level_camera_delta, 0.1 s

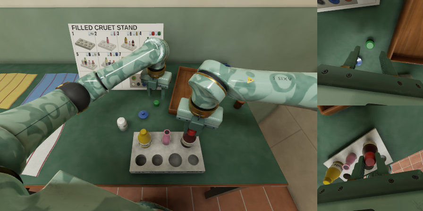R 108 408 217, 0 100 0, 95 0 -32, 27. L -10 457 418, 0 100 0, 95 0 -32, 49. Base. Head 19 52. Camera 1332, 0 79 62, 100 0 0

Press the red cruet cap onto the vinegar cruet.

R500496500500500500473 L500500500 B500500500
